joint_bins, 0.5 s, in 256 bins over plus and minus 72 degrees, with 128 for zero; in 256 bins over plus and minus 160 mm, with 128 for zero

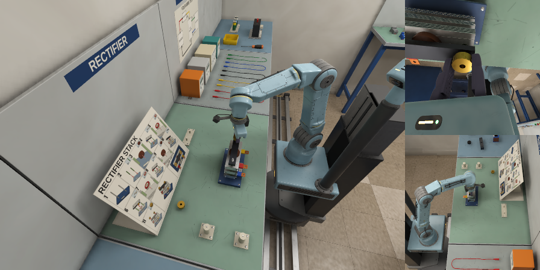R joints -35 11 -4 93 -26 91 165, 433 229 1031, 0 0 -100, 33 -95 0, 29. Torso joints 358. Base. Camera 412 861 1684, 19 -66 -73, -97 -24 -3

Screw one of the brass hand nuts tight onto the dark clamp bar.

130 129 130 127 128 128 110 155 128 128 128 128
